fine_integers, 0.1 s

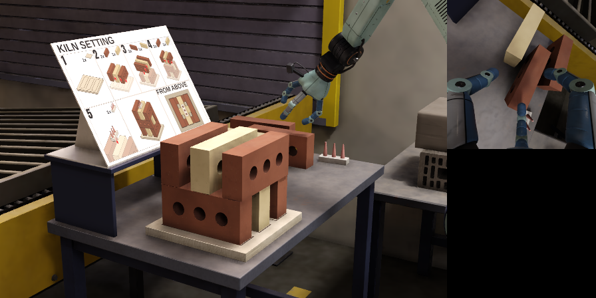R 568 -122 174, 62 8 -78, 12 -99 -1, 86, tips 0 -51 147, 44 25 146, -44 26 146. Base. Camera -407 1524 633, 57 -77 -29, -80 -60 0
56758,-12178,17391,-29157,-1763,-10219,8558,0,-5120,14658,4370,2550,14621,-4366,2553,14643,0,0,0

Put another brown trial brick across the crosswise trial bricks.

58365,-15814,16399,-29381,-912,-10477,8582,0,-5133,14619,4345,2599,14670,-4363,2543,14650,-5,2,2
